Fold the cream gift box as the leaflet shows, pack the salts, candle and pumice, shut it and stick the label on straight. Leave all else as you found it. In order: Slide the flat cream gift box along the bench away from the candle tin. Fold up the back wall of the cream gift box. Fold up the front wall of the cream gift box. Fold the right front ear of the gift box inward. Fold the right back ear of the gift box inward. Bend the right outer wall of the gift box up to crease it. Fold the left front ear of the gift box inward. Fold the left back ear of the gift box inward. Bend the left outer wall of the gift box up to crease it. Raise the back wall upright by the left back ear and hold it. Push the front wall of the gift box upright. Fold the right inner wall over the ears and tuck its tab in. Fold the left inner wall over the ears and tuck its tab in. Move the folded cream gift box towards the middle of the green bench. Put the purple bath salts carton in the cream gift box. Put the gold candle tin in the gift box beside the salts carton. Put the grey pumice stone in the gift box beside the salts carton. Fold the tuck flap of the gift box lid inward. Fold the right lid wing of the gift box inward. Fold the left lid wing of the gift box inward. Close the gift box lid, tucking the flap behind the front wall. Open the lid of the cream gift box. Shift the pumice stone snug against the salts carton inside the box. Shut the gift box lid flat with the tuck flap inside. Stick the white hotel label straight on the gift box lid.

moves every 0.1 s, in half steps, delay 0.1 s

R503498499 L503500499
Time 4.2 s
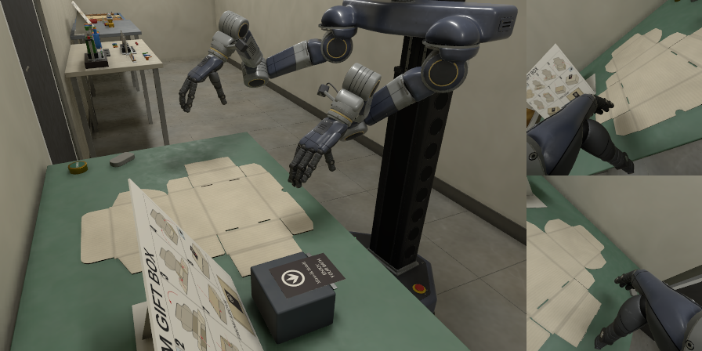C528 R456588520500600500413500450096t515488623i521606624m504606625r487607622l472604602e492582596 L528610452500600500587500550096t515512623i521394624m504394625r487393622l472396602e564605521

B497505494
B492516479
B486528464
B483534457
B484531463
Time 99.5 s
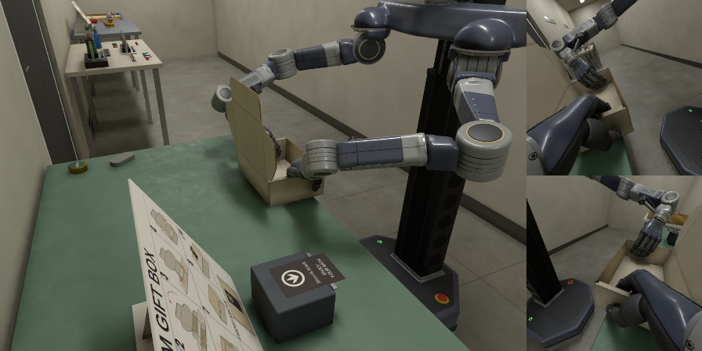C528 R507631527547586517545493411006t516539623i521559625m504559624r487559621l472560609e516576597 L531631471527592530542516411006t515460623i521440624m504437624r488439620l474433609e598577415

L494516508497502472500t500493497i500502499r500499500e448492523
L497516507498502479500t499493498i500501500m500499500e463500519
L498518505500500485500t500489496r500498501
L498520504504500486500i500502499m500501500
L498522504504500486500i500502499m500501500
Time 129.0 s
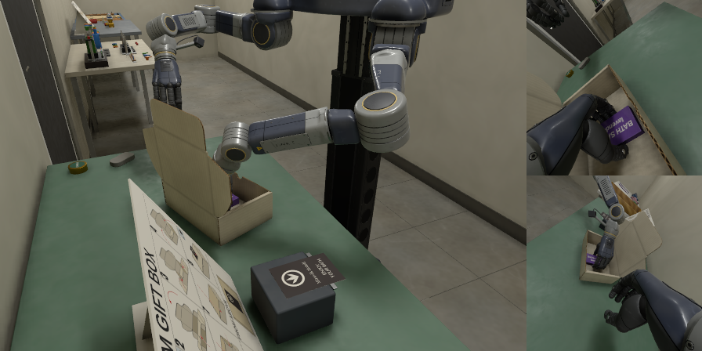C528 R436589513500600500522500402023t515528624i521566626m504566625r487566621l472568609e450538612 L468635461500600500567500426058t515491624i521418625m504417625r488417622l473410609e554564416

Lt500501500l500498499
Ll499500500
Ll499499500
Ll499500500
hold
Ll500501500
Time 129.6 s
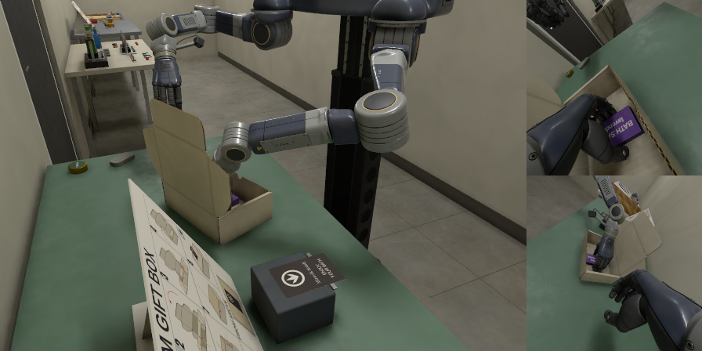C528 R436589513500600500522500402023t515528624i521566626m504566625r487566621l472568609e450538612 L468635461500600500567500426062t515492624i521415625m504415625r488414622l472411609e554564416

hold
hold
hold
L504498500
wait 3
R455514502500526500500t500492500i500507500m500507500r500507500l500507500 L502450501
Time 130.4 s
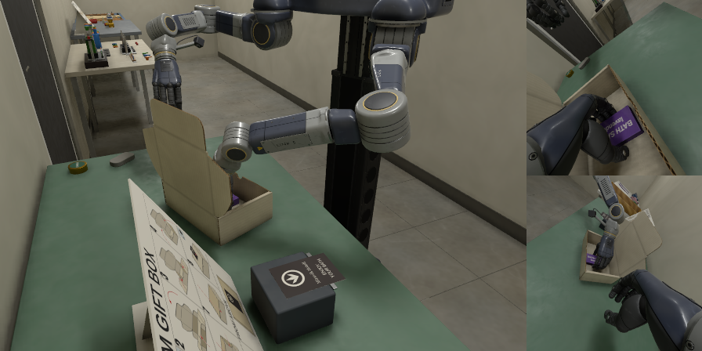C528 R436589513500600500522500402023t515528624i521566626m504566625r487566621l472568609e450538612 L468635461500600500567500426062t515492624i521415625m504415625r488414622l472412609e555564416

R407530502500552500500t500496500i500504500m500504500r500504500l500504500 L505402498e505444485
R390538506500562500500t500489500i500511500m500511500r500511500l500510500 L516396483500496500500e522436479
R392540506500564500500t500497500i500503500m500503500r500503500l500503500 L531418466500490500500e544454480
R393542505499564502500t500490500i500510500m500510500r500510500l500509500 L553448440500482500500e573470480
R394542503499562502500t500497500i500502500m500502500r500502500l500503500 L571470420502478501500e598480482
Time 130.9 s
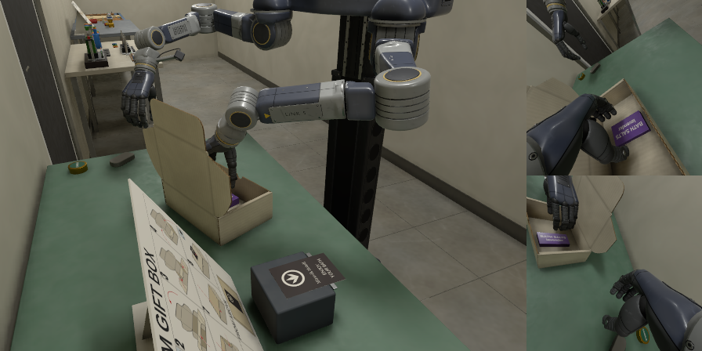C528 R410598514501600500473500404041t515519624i521575626m504575625r487575621l472577609e449537610 L473613455499600499571500430062t515492624i521415625m504415625r488414622l472412609e560552412

R394540503501562503500t500490500i500510500m500510500r500510500l500510500 L579484411503476499500e605490490
R391538504502564501500t500487500i500512500m500512500r500512500l501509499 L579486411501474498500e604488498
R388538505499564502500 L578486414500474500500e600494507
R389538507499564502500 L578486414500476500500e595492514
R390536506501564503500l500501500 L571486409498476499500
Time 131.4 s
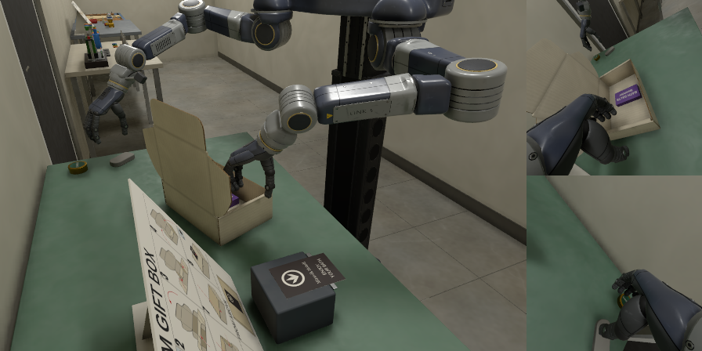C528 R377610515501600500420500440072t514503624i521590626m504590625r487591621l473590608e439535594 L496608429499600500587501451062t515492624i521415625m504415625r488414622l472412609e595548412

R391540504501562503500 L563488403499474497500
R395544505501562503500e466532404 L550490398501474498500e548502515
R404548505500558500500l500501500e474542396 L538494401500478500500e528500510
R440530502499538502500e484532429 L522496435500486500500
R479510502501516503500l500502499e494514469 L508498477
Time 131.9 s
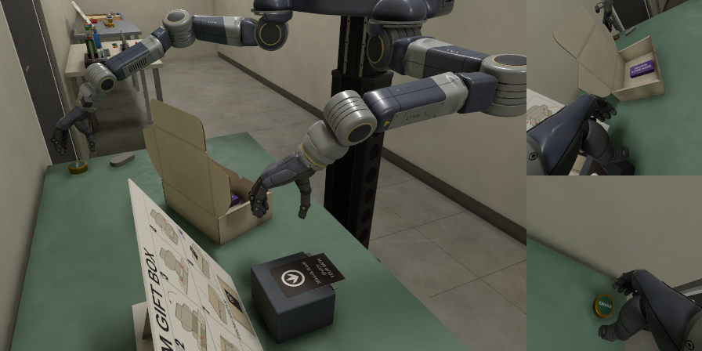C528 R352622516501600499401501486074t515502624i521591626m504591625r487591621l473592608e432543572 L508606404500600500595500470062t515492624i521415625m504415625r488414622l472412609e606548416

R498498504
hold
hold
hold
hold
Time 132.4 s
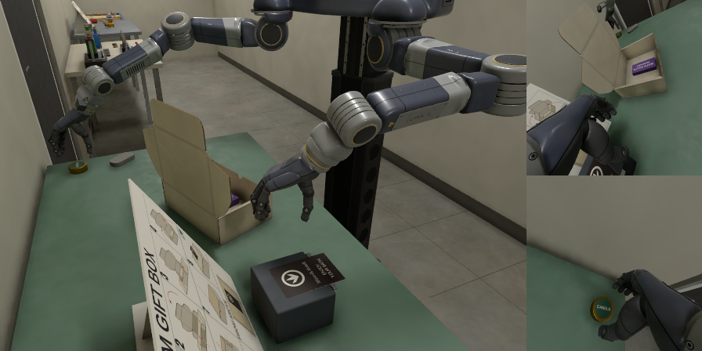C528 R351622516500600500401500488074t514502624i521591626m504591625r487591621l473593608e432543571 L508606404500600500595500470062t515492624i521415625m504415625r488414622l472412609e606548415

R503500499 L499500502
hold
R502498501
hold
hold
R502522501
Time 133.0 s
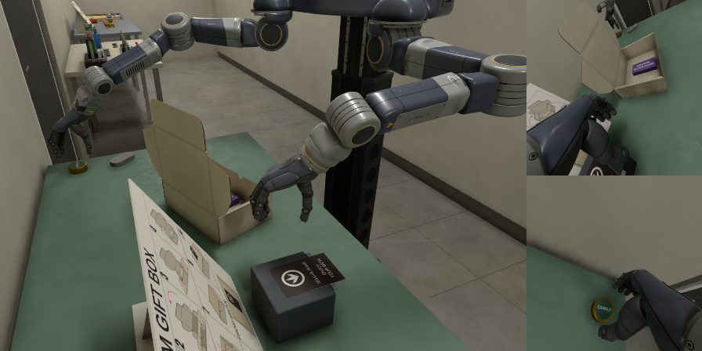C528 R351622516500600500401500488074t514502624i521591626m504591625r487591621l473593608e432543571 L508606404500600500595500470062t515492624i521415625m504415625r488414622l472412609e606548415

R502544501
R502554501
R502548501
R504536502
R502520501
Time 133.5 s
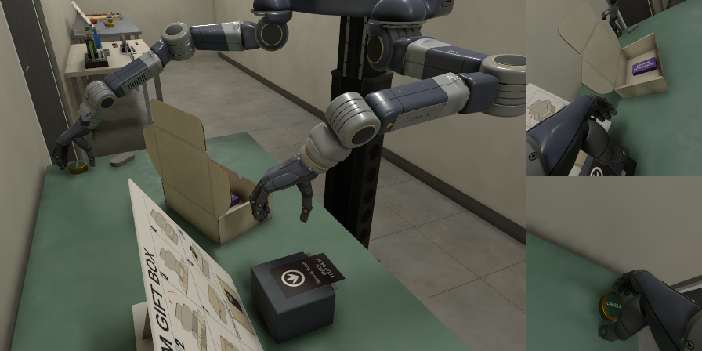C528 R351634516500600500401500488074t515502624i521591626m504591625r487591621l473593608e432552568 L508606404500600500595500470062t515492624i521415625m504415625r488414622l472412609e606548415

R502508501
hold
hold
Rt500505500i500498500m500496500r500495500l500491502
Ri500497500m500495500l500490502
Rt500505500i500497500m500495500r500495500l500492501
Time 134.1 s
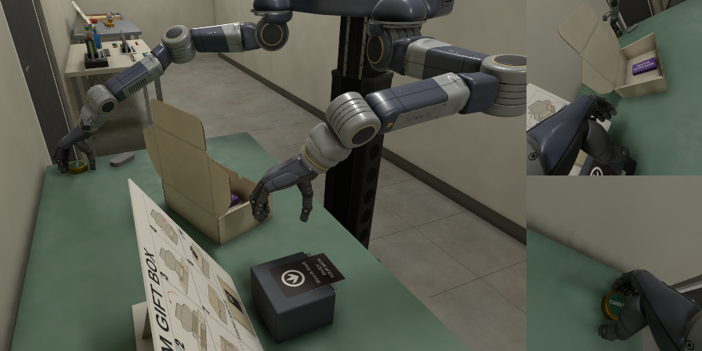C528 R351635516500600500401500488068t515506624i521589626m504587625r487587621l473585609e432553568 L508606404500600500595500470062t515492624i521415625m504415625r488414622l472412609e606548415

Rt500505500i500497500m500495500r500495500l500495500
Rt500505500i500497500m500495500r500495500l500496500
Rt500505500i500497500m500495500r500495500l500496500
Rt500504500i500496500m500495500r500495500l500496500
Rt500504500m500495500r500495500l500496500
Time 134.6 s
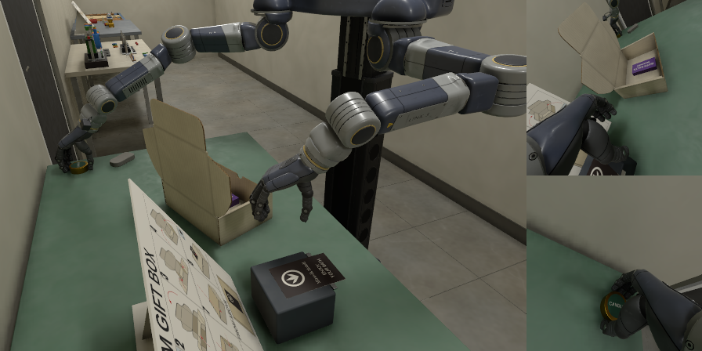C528 R351635516500600500401500488056t515512624i521585626m504581625r487581621l473579609e432553568 L508606404500600500595500470062t515492624i521415625m504415625r488414622l472412609e606548415

Rt500504500i500496500m500498500r500495500l500496500
Rt500499500i500496500m501500500r500495500l500496500
Ri500495500r500495500l500496500
Ri500495500r500495500l500495500
Ri500494500r500495500l500495500
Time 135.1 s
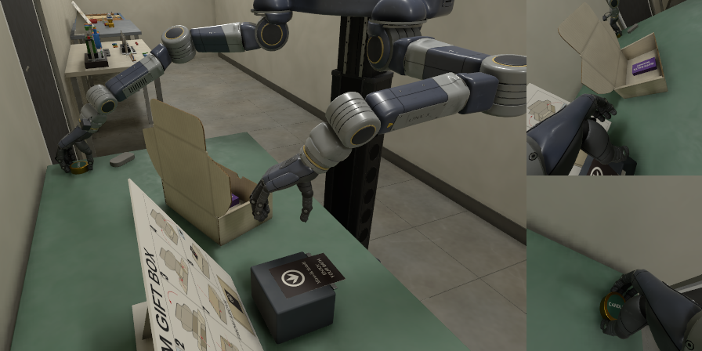C528 R351635516500600500401500488053t515512624i521578626m504580626r487573621l473572609e432553568 L508606404500600500595500470062t515492624i521415625m504415625r488414622l472412609e606548415

Ri500494500r501500500l500495500
Ri500497500l500495500
Rt500508499i500498499m500498499r500501500l500505500
Rt501513499i500496499m500497499r500499500
Rt501516498i500493498m500496499
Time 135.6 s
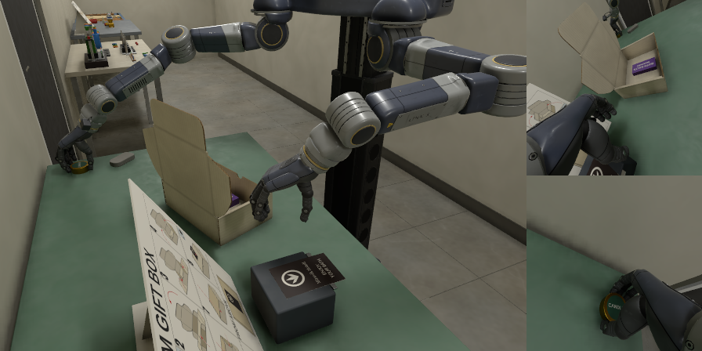C528 R351635516500600500401500488050t515512624i521575626m505579625r488572622l473569609e432553568 L508606404500600500595500470062t515492624i521415625m504415625r488414622l472412609e606548415

Rt501514499r500498499
Rt501514499i499491499m500495500r500497499l500499500
Rl500499500
Rr500498500
Rt500514498m500496499
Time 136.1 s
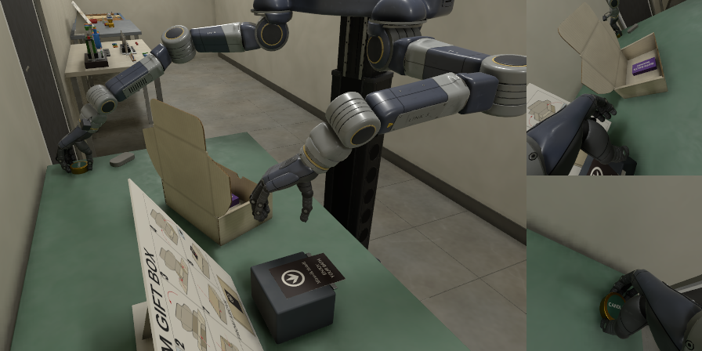C528 R351635516500600500401500488048t515513624i521574626m504578625r487571622l473572609e432553568 L508606404500600500595500470062t515492624i521415625m504415625r488414622l472412609e606548415

hold
hold
R504498502
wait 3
R532474488500490500500e499470517
R566450475500482500500e502440540
R590450470500478500500t499515498i500491498e504436541 Le496498498
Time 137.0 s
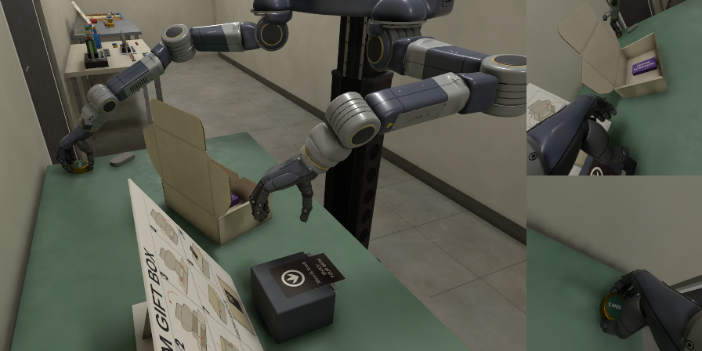C528 R354634514500600500401500485048t515513624i521574626m504578625r487571622l473572609e432550570 L508606404500600500595500470062t515492624i521415625m504415625r488414622l472412609e606548415

R603462470500476500500e507448538
R609468472500474500500e510452535
R608468474501474498500e512456532
R609468477501474498500e512462527
R608466478498474499500e513464525
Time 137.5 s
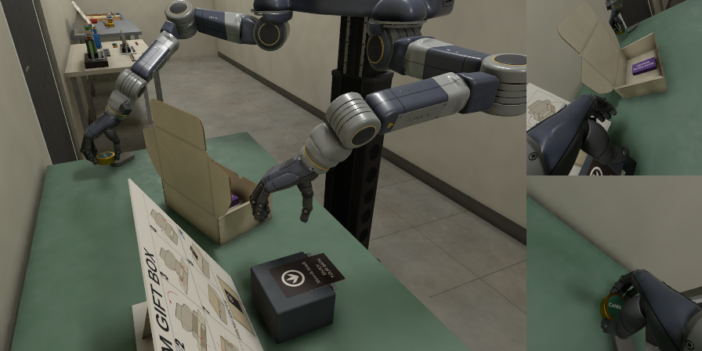C528 R384622506499600500408500461048t515513624i521574625m504578625r487572622l473572609e435532582 L508606404500600500595500470062t515492624i521415625m504415625r488414622l472412609e606548415

R610468479499474497500e512472518
R611470477501474498500e509496524
R608470474500474500500e506504520
R605472470500474500500e502498505
R605474466501474498500e496512498
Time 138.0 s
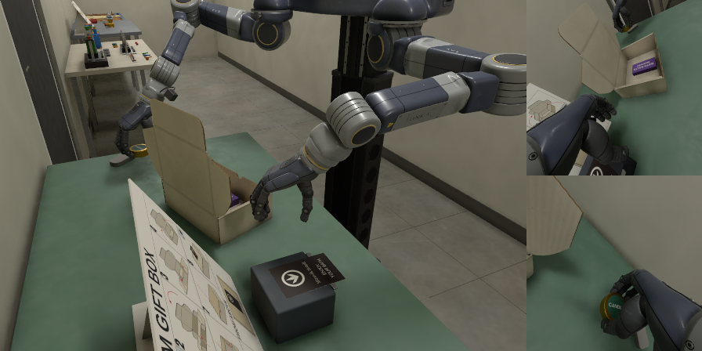C528 R410614500499600500419499442048t515513624i521574625m504578625r487572622l473572609e437529588 L508606404500600500595500470062t515492624i521415625m504415625r488414622l472412609e606548415

R605476457501474498500
R600480448501474498500
R596484442500474500500e482500442
R589488433498474499500e483502426
R582494425500474500500e482508418
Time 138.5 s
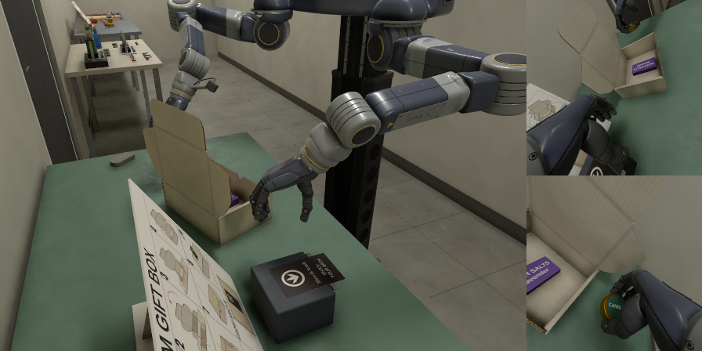C528 R438609488500600500436500423048t515513624i521574625m504578625r487572622l473572609e434531580 L508606404500600500595500470062t515492624i521415625m504415625r488414622l472412609e606548415

R574504419500476500500e486516404
R562512420498478499500e493520409
R536508448498486499500
R512502483500494500500
hold
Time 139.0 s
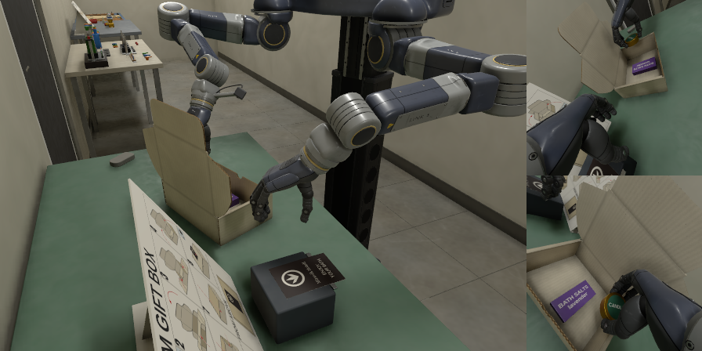C528 R456610468500600500453500412048t515513624i521574625m504578625r487572622l473572609e432534558 L508607404500600500595500470062t515492624i521415625m504415625r488414622l472412609e606548415

R499498506498500499500
hold
R499506502
R500538500
R502572501
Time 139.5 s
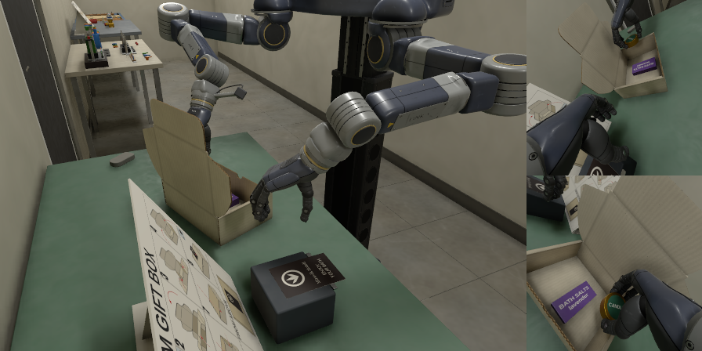C528 R456611468500600500453500412048t515513624i521574625m504578625r487572622l473572609e432537558 L508606404500600500595500470062t515492624i521415625m504415625r488414622l472412609e606548415

R503586503e499560487 Le498502499
R500584504e503558488
R501564503e503548493
R501540503e503528493
R501522503e502518495
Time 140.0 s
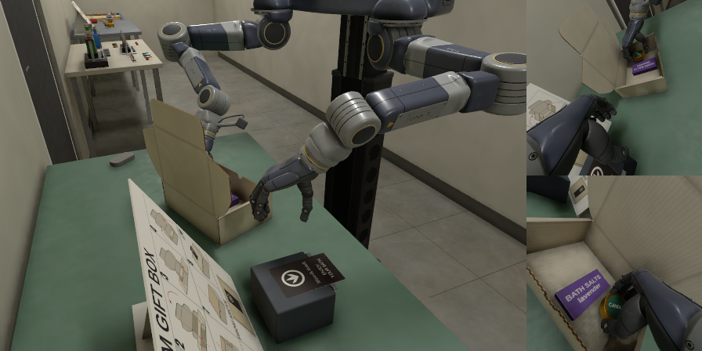C528 R456631468500600500453500412048t515513624i521574625m504578625r487572622l473572609e432550556 L508606404500600500595500470062t515492624i521415625m504415625r488414622l472412609e606547415

R502512501t500511499i500494499m500497499
R501508503t500504500i500498500m500499500r500499500
Rt500499500i500501500m500501500r500501500l500501500
Rt500498500i500502500m500502500r500502500l500503500
Rt500497500i500503500m500504500r500504500l500504500
